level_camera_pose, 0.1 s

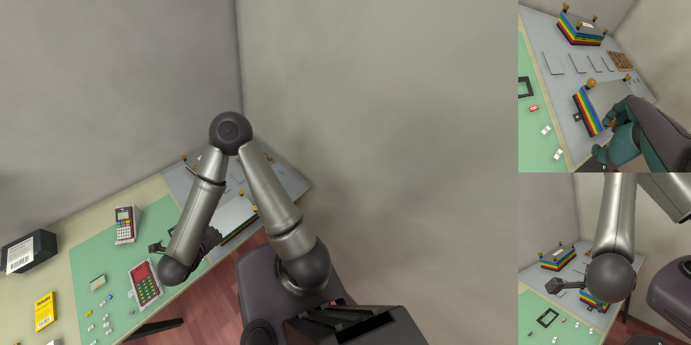R -185 682 183, 0 100 0, 28 0 96, 23, tips 15 20 124, 15 72 125, 6 44 74, -10 40 66, -22 39 59. Base. Camera 1640, 0 80 61, 100 0 0
R454670296500600500528500596023t500500500i500500500m500500500r500500500l500500500 B500500500

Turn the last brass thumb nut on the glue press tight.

R458670302500600500528500596024i500501500
